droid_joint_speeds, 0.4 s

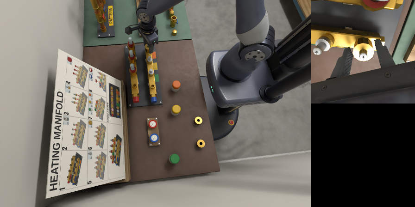R joints 23 41 94 0 45 -46, 459 -166 83, -1 0 -100, 40 -92 -1, 44. Torso joints 519. Base. Camera 507 369 801, -6 -31 -95, -99 12 3

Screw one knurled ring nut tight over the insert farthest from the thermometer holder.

[0.00, -0.01, 0.01, 0.00, -0.03, -1.90, 0.60, 0.000, 0.000, 0.000, 0.000]
